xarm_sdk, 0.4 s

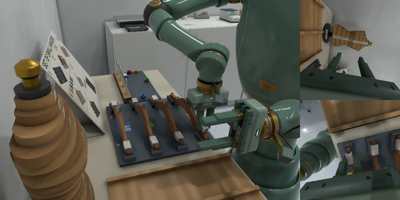R 376 -57 67, 1 0 -100, 93 -36 0, 18. L 540 78 189, 93 -36 0, 0 1 100, 52. Base. Camera 869 322 487, -53 -70 -49, -80 60 0
right.set_servo_cartesian([375.7, -57.2, 67.0, 179.8, -0.2, 69.0])
right.set_gripper_position(136)
left.set_servo_cartesian([540.4, 77.9, 188.9, 89.9, 0.3, 68.8])
left.set_gripper_position(403)
base.move(0.0, 0.0, 0.0)

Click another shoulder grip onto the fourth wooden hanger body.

right.set_servo_cartesian([376.1, -56.2, 60.6, 180.1, 0.2, 69.0])
right.set_gripper_position(68)
left.set_servo_cartesian([540.3, 77.8, 188.9, 89.9, 0.3, 68.8])
base.move(0.0, 0.1, 0.0)
